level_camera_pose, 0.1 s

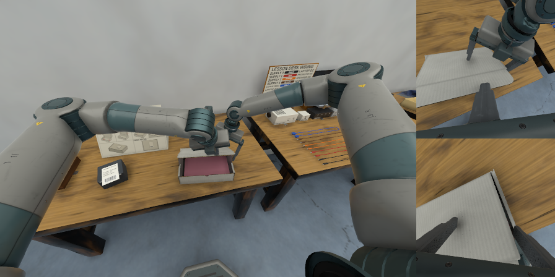R 74 557 504, -17 99 -1, 88 15 -46, 128. L 35 439 401, 21 87 44, 98 -22 -4, 0. Base. Head -11 42. Camera 703, 0 67 74, 100 0 0
R519639376483599499588515454128 L509610350521587544598478496000 B500500500 E500500

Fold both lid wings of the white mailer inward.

R519639376484599499588514454128 L509616347521587544598478497000
